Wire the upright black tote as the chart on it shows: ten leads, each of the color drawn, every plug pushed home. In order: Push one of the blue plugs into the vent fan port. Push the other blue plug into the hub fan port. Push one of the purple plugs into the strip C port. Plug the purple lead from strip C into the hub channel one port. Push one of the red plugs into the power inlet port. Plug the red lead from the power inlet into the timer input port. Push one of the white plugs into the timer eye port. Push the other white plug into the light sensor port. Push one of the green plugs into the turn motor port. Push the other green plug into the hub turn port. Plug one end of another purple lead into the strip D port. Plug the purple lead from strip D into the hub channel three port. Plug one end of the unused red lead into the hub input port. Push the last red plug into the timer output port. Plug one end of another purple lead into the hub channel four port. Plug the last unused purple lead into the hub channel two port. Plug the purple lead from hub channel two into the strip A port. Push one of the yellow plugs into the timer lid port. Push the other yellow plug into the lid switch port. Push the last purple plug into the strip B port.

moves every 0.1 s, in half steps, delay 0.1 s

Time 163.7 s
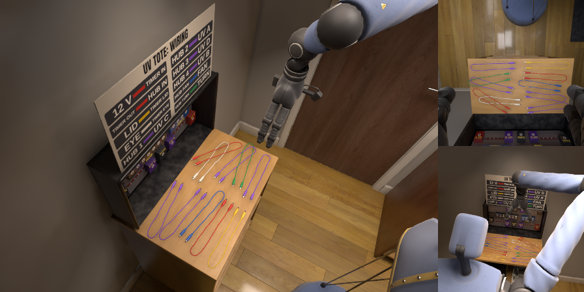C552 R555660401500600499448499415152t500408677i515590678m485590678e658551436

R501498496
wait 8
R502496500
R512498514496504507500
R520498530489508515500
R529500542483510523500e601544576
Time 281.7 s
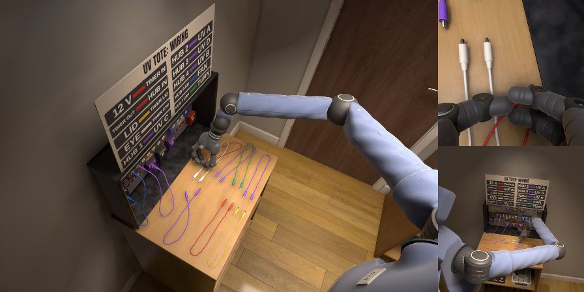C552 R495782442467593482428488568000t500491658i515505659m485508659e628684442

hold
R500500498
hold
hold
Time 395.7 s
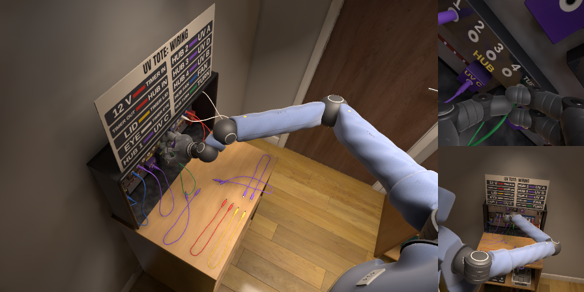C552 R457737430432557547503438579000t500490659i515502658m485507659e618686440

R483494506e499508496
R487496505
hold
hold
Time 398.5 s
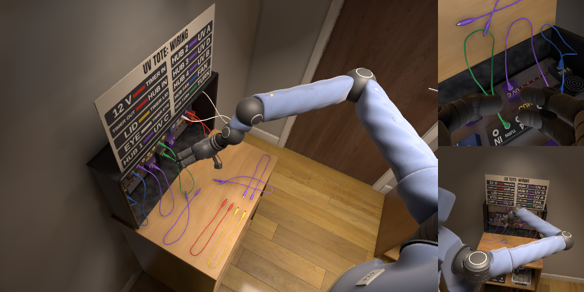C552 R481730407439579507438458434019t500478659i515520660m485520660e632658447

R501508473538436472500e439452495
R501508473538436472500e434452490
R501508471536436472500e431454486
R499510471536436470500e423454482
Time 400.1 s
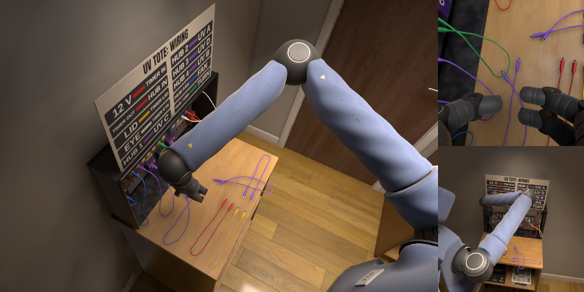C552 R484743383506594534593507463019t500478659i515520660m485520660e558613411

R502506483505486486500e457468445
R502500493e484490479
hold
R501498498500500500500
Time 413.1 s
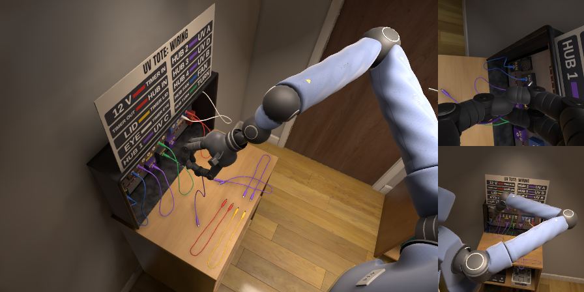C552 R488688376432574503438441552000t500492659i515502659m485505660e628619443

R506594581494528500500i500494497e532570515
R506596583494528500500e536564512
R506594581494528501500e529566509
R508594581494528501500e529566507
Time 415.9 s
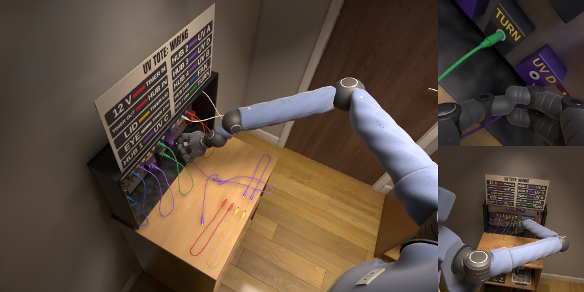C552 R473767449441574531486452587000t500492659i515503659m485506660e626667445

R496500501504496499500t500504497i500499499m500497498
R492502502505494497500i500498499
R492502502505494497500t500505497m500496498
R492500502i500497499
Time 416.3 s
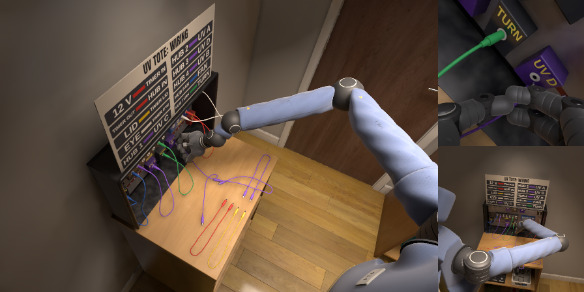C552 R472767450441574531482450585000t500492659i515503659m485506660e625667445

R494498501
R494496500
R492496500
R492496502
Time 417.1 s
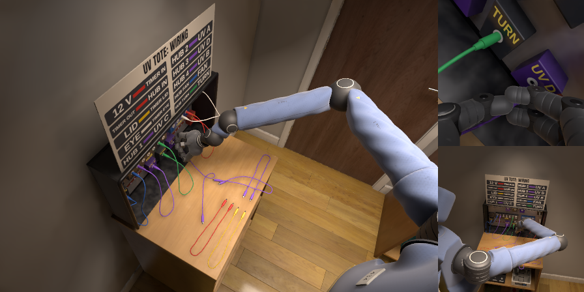C552 R469768451441574531482450584000t500491659i515502658m485505660e623668445

hold
hold
hold
hold
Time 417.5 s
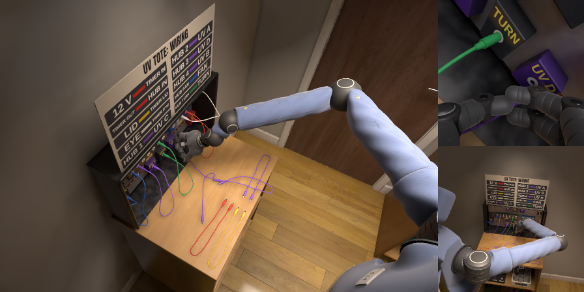C552 R470768451441574531482450584000t500491659i515502659m485505660e623668445

R495490497
R489484497
R491482496
R493484498
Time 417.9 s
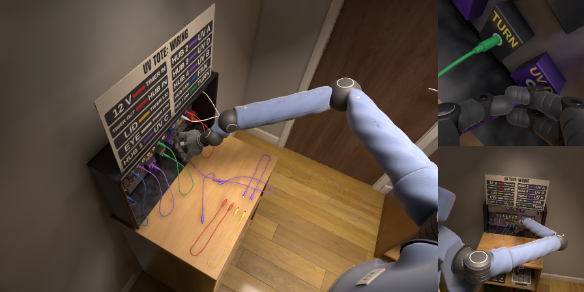C552 R469767451441574531482450584000t500491659i515502659m485505660e623667445

R494490500
hold
hold
R501496498
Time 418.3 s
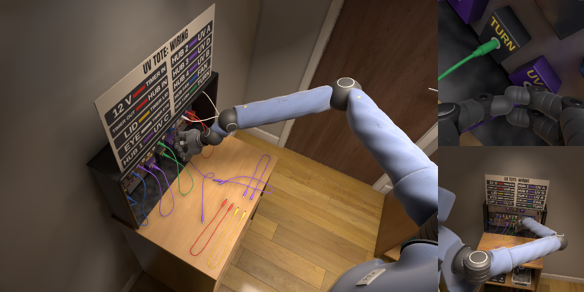C552 R469765451441574531482450584000t500491660i515502658m485505660e623667445

R505498495500500498500
R505510495
R503522495m500497499
R500518498
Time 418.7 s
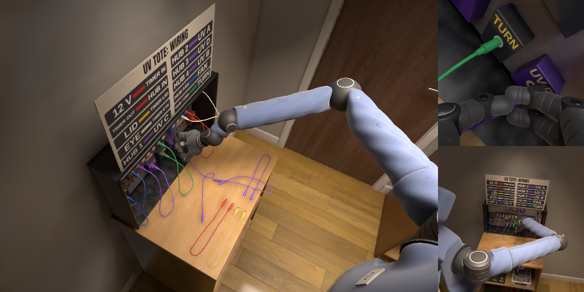C552 R469767450441575531481450585000t500491659i515502659m485505660e623667445

R494502500e491504498
R491490498e492494500
R489482499e492492500
R492482500
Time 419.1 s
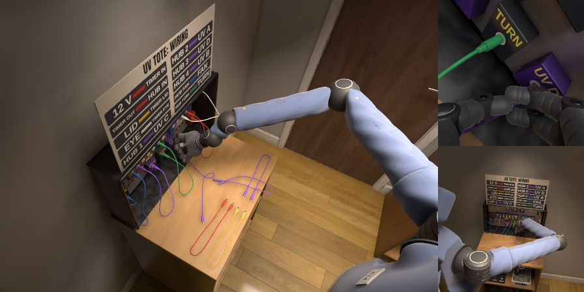C552 R469768451441575531481450585000t500491660i515502659m485505660e622668445

R494480500
hold
hold
hold
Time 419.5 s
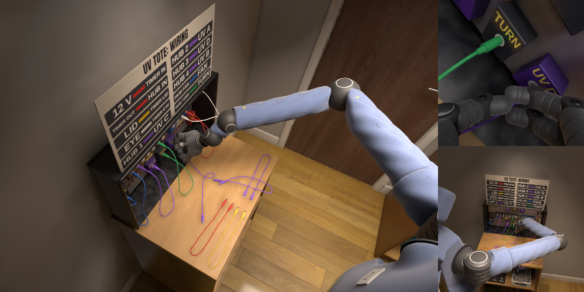C552 R469767450441575531481450585000t500490660i515502659m485504660e622667445

R496482499500504508500
R500476498500508516500
R500474498499510521500
R496478499499510521500
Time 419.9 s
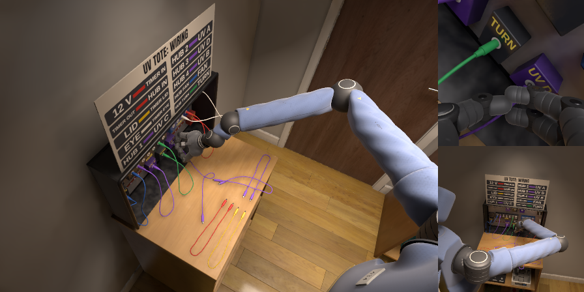C552 R469765450438571533488450585000t500490660i515502659m485504660e625669445

R494482500499510521500
R494484500498510523500t500508496i500498499m500498498e529522499
R494486501498510523500
R495486503498508523500
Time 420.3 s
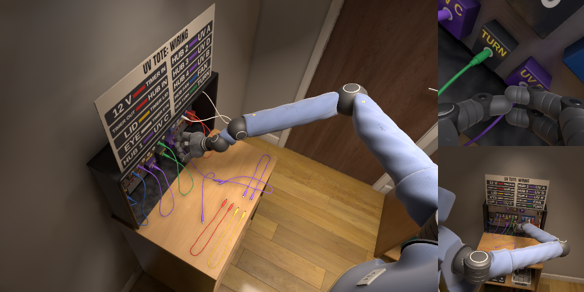C552 R469763450431562537502451587000t500490660i515501659m485504659e631673445

R489488505500506515500t500509495i500497498m500496498
R484494508
R480494509t500509495m500495498
R483496506t500510494i500496498m500494498
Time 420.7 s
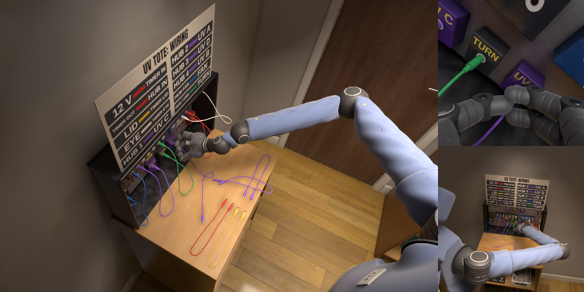C552 R468762450428557539508452587000t500490659i515501659m485505659e634677445

hold
hold
R489492505500500502500t500509495i500498499m500496499
R492492502t500501497i500507500m500504500
R494492501t500492500i500514501m500512502
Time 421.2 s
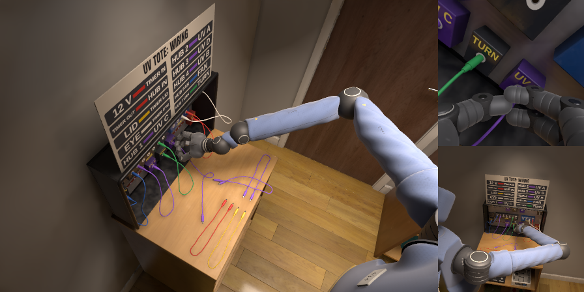C552 R468762451427557539508452587000t500490659i515501658m485505658e634677444

R498494499t500488501i500518502m500515502
R504492493t500487502i500514502m500516503
R517494487t500493500m500508501e515496502
R531484482t500499499m500502500e526490504
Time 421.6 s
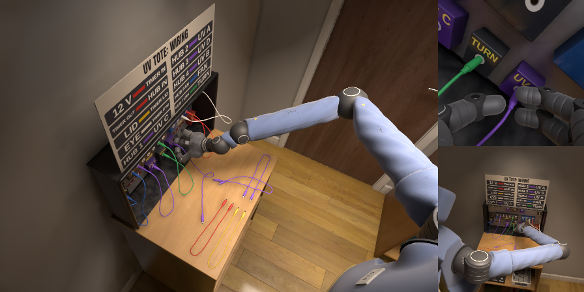C552 R468762451427557539509452587015t500480659i515517660m485518660e634677444

R544474477500498500500e540486504
R560462467503490495500e559476506
R572456459508478490500e574462506
R570454452512462483500e572444507
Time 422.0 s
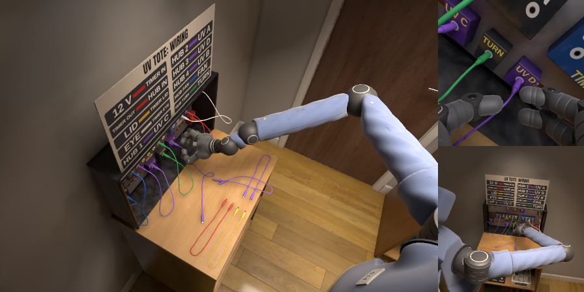C552 R477757446427557537506451587019t500478658i515520660m485520660e643673446

R561454448517446477500e563436505
R543460440518438473500e534434504
R527466436517436471500e507438504
R514470431519434470500e481438505
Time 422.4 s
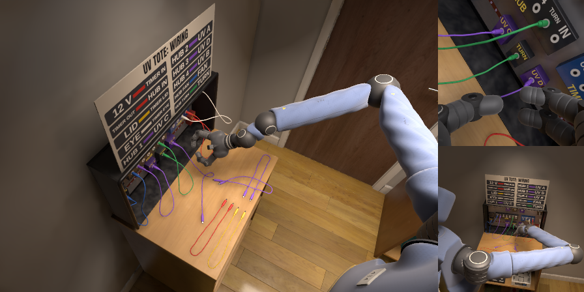C552 R490748435426564519469443576019t500479658i515520660m485520660e655661447

R506470433519432470500e458432506
R500472432517432469500e437434503
R500472432517432469500e421428499
R500474432515430469500
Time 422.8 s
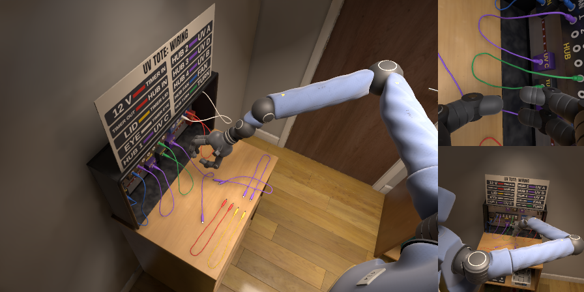C552 R492743420437577495428444542019t500479658i515520660m485520660e648647448

R500472432515430468500
R497468429512432466500
R496472425510432467500e365420472
R496472425506434466500e356422462
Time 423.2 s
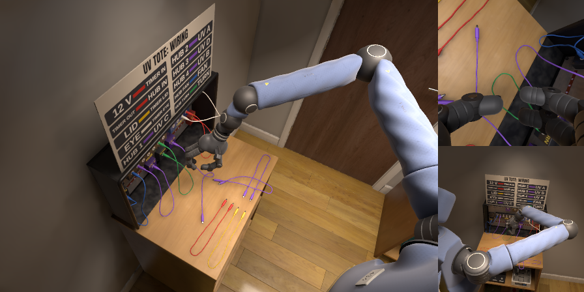C552 R493738405462590478409460494019t500479658i515520660m485520660e628632445

R495470423504438466500e352426450
R497474420502446467500
R498474424501454469500
R499478436500466475500
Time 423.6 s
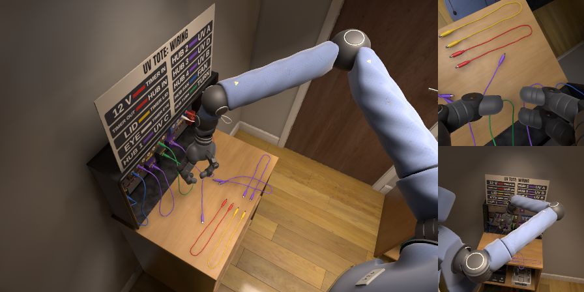C552 R493733389494596472414481452019t500479658i515520660m485520660e600617436

R501482452498478484500
R501490473498488490500
hold
R499498496
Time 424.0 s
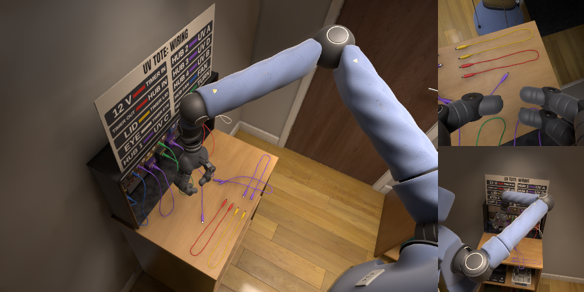C552 R494730380511595471423490437019t500479658i515520660m485520660e586611429

hold
hold
hold
R501498496
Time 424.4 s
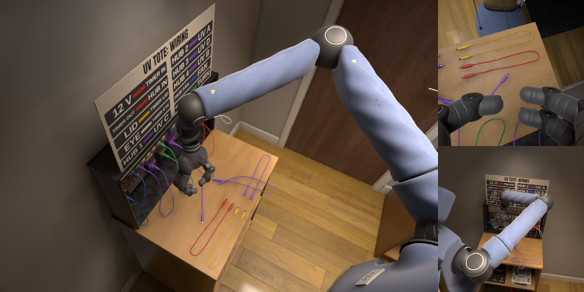C552 R494730379512595471423491437019t500479658i515520660m485520660e584611428

R501500496
hold
hold
hold
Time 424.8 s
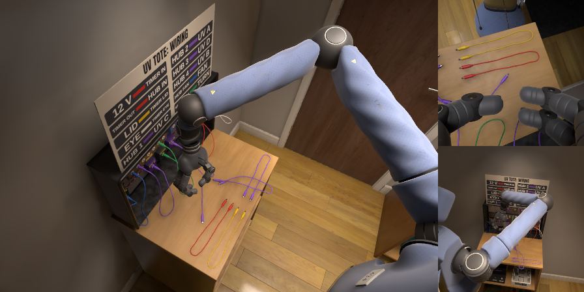C552 R494730379512595471423491437019t500479658i515520660m485520660e584611428

R505522495500502500500
R508550492500508500500e503536512
R512580491498514500500e509558520
R514596488496520501500e515582527
R517616487496526501500e522600532
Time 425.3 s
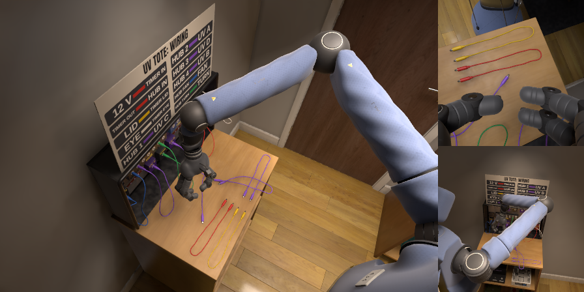C552 R495740378511595470420490441019t500479658i515520660m485520660e585618430

R519622487496530501500e528604530
R517612485494526501500e524596521
R516600488496522501500e523586519
R512574491498516500500e515564509
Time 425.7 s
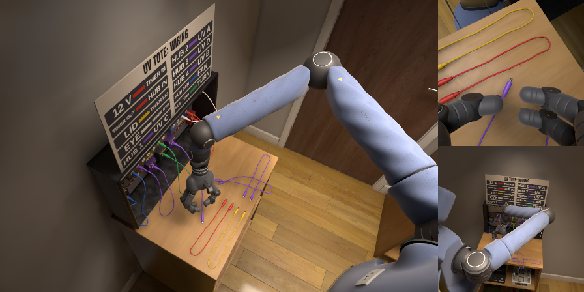C552 R499766376505593465410489458019t500479658i515520660m485520660e589638436

R508552492498510500500
R503524495
R501506498
hold
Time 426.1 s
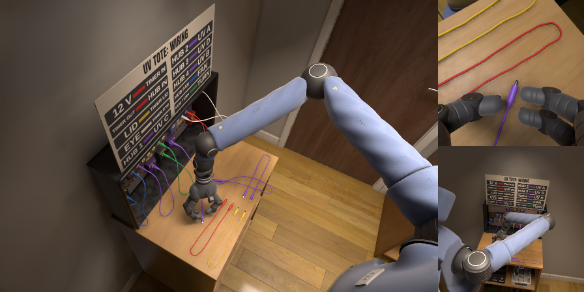C552 R500778375502593463407489466019t500479658i515520660m485520660e591648437

hold
hold
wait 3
R501500498
R501504498500498500500
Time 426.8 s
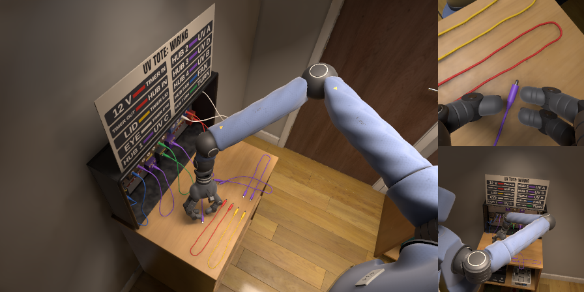C552 R500778375502593463407488466019t500479658i515520660m485520660e591648437

R500508498500496500500
R500508498
R500508498
R499508496
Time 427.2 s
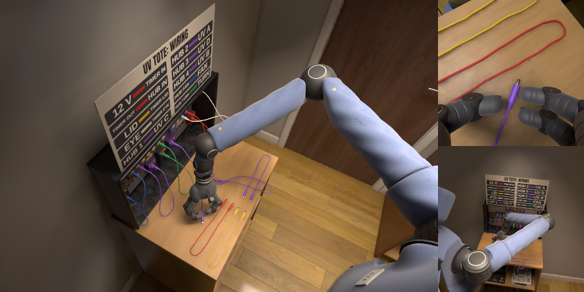C552 R501780375503593463407488464019t500479658i515520660m485520660e591649437

R499510496
R501508498
R500508498
R500508498
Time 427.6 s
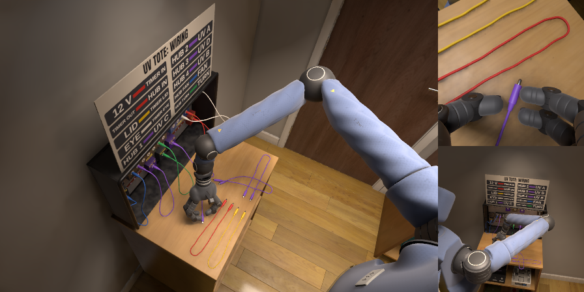C552 R501782375503593463407488464019t500479658i515520660m485520660e590650437

R501496498
Rm500501502
R500498498
hold
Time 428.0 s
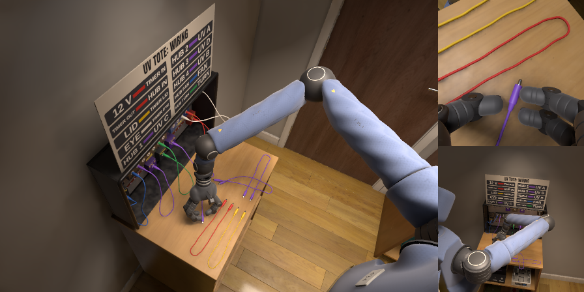C552 R501782375503593463407488464019t500479658i515520660m485520660e590651437

R500498498
hold
Rt500503500i500496500m500497501
Rt500505500i500495499m500496500
Ri500495500m500495500
Rt500504500i500495500m500495500
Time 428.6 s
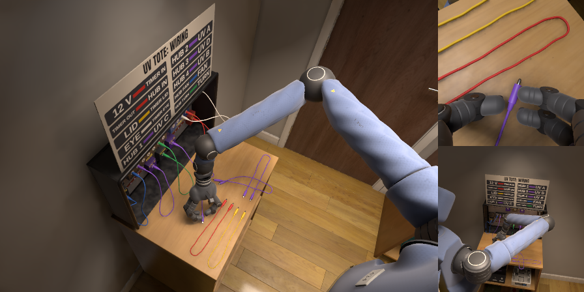C552 R500782375502593463407488464013t500482658i515516660m485518660e590651437

Rt500503500i500495500m500495500
Rt500503500i500495500m500496500
Rt500503500i500495500m500495500
Rt500504500i500496501m500496501
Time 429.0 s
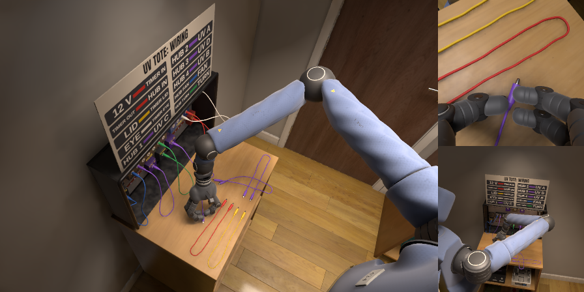C552 R501782375503593463407488464003t500486659i515511659m485512660e590651437

Rt500499500i500497501m500496501
Rt500501499i500501500m500499500
Rt500504497i500498498m500498498
Rt500510495i500494497m500494497
